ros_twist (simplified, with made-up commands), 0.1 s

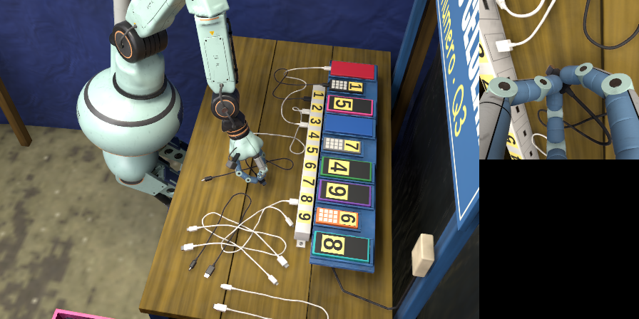R 250 -376 58, 30 -34 -89, -43 78 -45, 6, tips 0 -5 141, 14 2 144, -13 2 144. Base. Camera 81 -1226 1232, 8 61 -78, 99 -15 -1

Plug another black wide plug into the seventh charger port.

twist: {linear: {x: 0.084, y: -0.002, z: -0.022}, angular: {x: -0.27, y: -0.15, z: 0.88}}
gripper: {position: 0.000}
thumb: {thumb_x: 0.000, thumb_y: 0.000, thumb_z: 0.000}
index: {index_x: 0.000, index_y: 0.000, index_z: 0.000}
middle: {middle_x: 0.000, middle_y: 0.000, middle_z: 0.000}
cmd_vel: {linear: {x: 0.000, y: 0.000}, angular: {z: 0.00}}
